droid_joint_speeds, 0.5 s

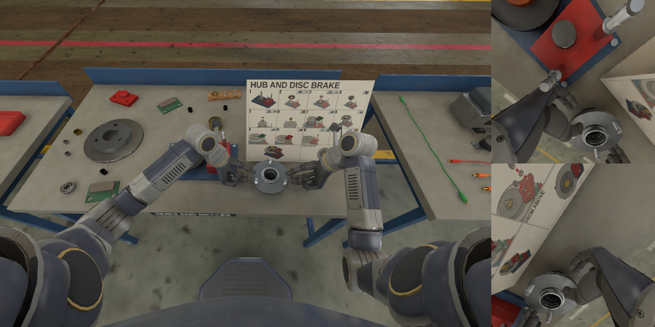R joints 44 20 -40 96 38 -108 99, 430 -163 60, 4 86 -50, -2 -50 -87, 34, tips 15 22 124, 24 72 125, 6 71 125, -10 40 66, -21 39 59. L joints 33 40 -74 90 56 -84 132, 438 -8 58, -5 -87 -50, -3 -50 87, 34, tips 15 -23 124, 23 -71 126, 6 -71 125, -10 -40 66, -22 -38 60. Torso joints 626. Base. Head 0 57. Camera 103 0 654, 54 0 -84, 0 -100 0

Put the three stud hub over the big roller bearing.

[-0.07, -0.02, -0.02, 0.01, -0.02, 0.05, 0.07, 0.64, 0.000, 0.000, 0.000, 0.000, 0.000, 0.000, 0.000, 0.000, 0.000, 0.000, 0.000, 0.000, 0.000, 0.000, 0.000, -0.11, -0.01, 0.02, -0.03, -0.03, 0.04, 0.07, 0.65, 0.000, 0.000, 0.000, 0.000, 0.000, 0.000, 0.000, 0.000, 0.000, 0.000, 0.000, 0.000, 0.000, 0.000, 0.000, 0.000, 0.000, 0.000, 0.000, 0.00, 0.00]
